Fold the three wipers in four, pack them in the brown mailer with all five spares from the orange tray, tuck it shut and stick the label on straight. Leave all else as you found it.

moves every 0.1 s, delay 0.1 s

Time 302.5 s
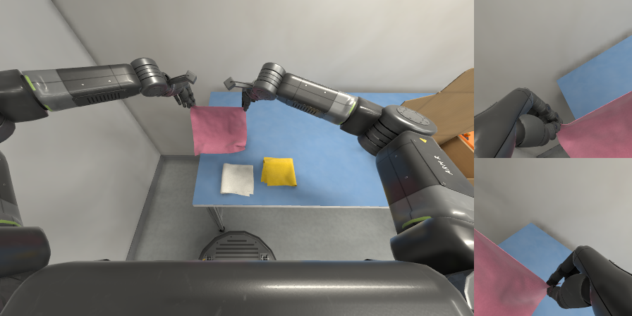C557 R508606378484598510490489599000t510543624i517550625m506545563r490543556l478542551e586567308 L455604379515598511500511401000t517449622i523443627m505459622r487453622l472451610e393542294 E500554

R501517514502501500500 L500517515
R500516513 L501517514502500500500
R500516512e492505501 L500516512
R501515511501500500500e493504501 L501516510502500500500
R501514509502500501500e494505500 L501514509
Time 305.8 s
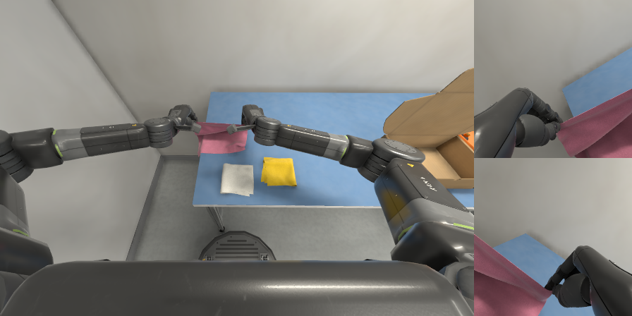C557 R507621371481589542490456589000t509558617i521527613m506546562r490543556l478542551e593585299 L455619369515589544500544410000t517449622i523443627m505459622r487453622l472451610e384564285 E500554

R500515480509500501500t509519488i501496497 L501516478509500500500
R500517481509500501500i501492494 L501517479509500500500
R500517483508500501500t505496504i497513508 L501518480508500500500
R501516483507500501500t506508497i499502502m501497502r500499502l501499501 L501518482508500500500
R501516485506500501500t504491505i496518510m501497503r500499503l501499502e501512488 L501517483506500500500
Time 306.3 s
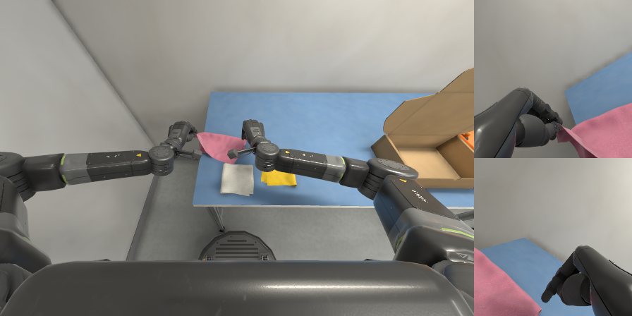C557 R508627363480582553491444582000t511560616i522525613m506547563r490543556l478542551e595595292 L455626360514582556501556417000t517449622i523443627m505459622r487453622l472451610e382573280 E500554

R501516486505500501500t504485507i495524512m500496506r500498505l501498504e500511490 L501516484505500500500
R500515488504500500500t504485506i497524511m500497508r500499506l500499505 L501514486504500500500
R500514489503500500500t504487504m500498508r500499505l500499505 L500515488503500500500
R500512490i499518507m500499507r500499504 L500512490502500500500
R501510492502500500500i500512504l500500502 L500510492502500500500
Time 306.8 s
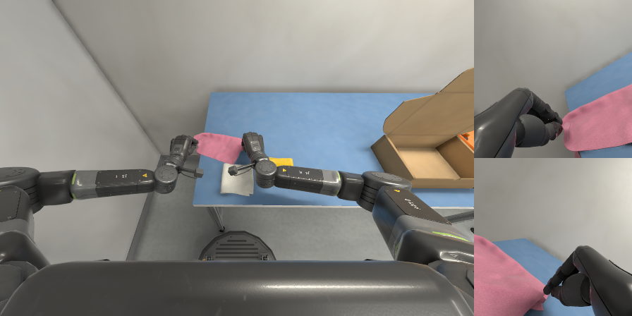C557 R508636356479577561492437577000t508548622i519541622m506544570r490541563l478540557e595601287 L455635352514576563501564423000t517449622i523443627m505459622r487453622l472451610e382580276 E500554

R501506495i500510504m500500502 L501506494
Rt504495501r500500501
hold
Rt504497501i501507503
Rt504499501i501504502m500500498r500501498l501500498
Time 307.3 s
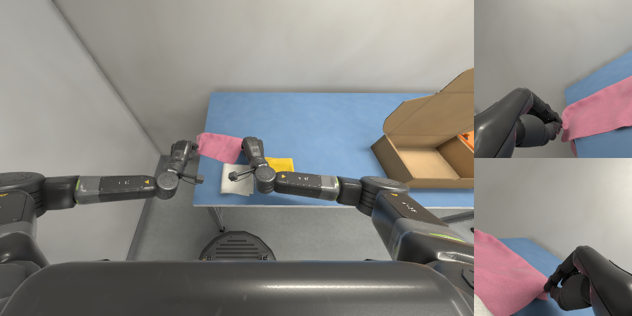C557 R508639354479576562492435576000t508547621i519544623m506544574r490540565l478540559e595603285 L455638350514575564501565424000t517449622i523443627m505459622r487453622l472451610e383582276 E500554

Rm500500497r500500497
Rt503497501i501505502m500500497r500500497l500500498
Rt503498501i501505502r500500498l500500499
Ri501504501m500500498l500500499
Rr500501499
Rt503498500r500501499l500500499
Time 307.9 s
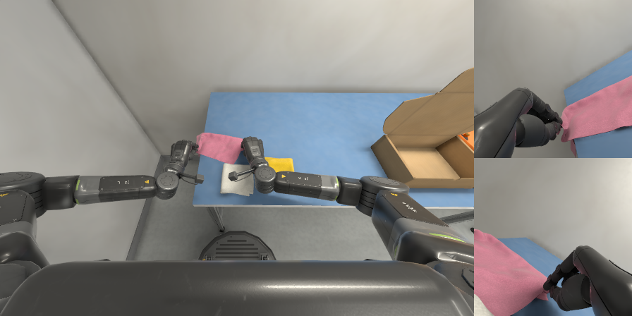C557 R508639354479576562492435576000t509547621i520546624m506544570r490540562l479540556e595603285 L455638350514575564501565424000t517449622i523443627m505459622r487453622l472451610e383582276 E500554

Rt502498500m500500499
Rr500500499
hold
Ri501504502
hold
hold
Ri500501500
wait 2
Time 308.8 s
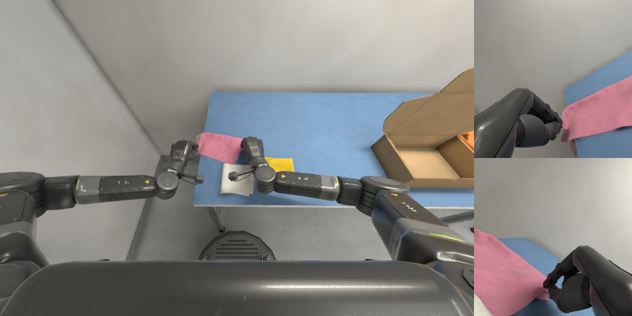C557 R508639354479576562492435576000t510546621i521549625m506544568r490541561l478540555e595603285 L455638350514575564501565424000t517449622i523443627m505459622r487453622l472451610e383582276 E500554

hold
hold
hold
Rt502500501i499500500
hold
hold
Ri500499500
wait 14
R500494500496499499500
R499490501492497498500t502497501i500501501m500500501r500500501
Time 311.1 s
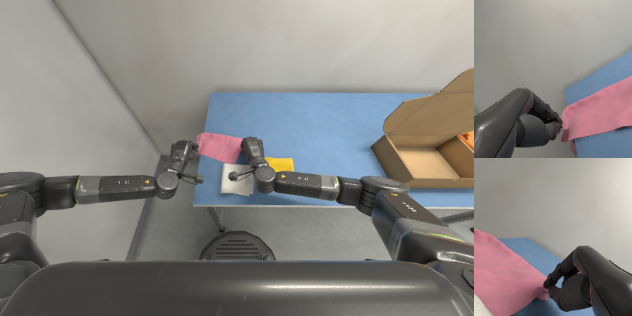C557 R508639354479576562492435576000t510546621i521549625m506544568r490541561l478540555e595603285 L455638350514575564501565424000t517449622i523443627m505459622r487453622l472451610e383582276 E500554

R497486504489496497500t502491502i499507502m500499503r500500502l501500502
R496487504487495496500t502487502i499511502m500500505r500498503l501499503e502477518
R494489505486494495500t502488501i499512502m500500505r500499503e499474520
R493493506485492494500t501494500i499508500m500500503l500500502e497473521
R491497507485491493500t501498500i498506500r500500502e494473521
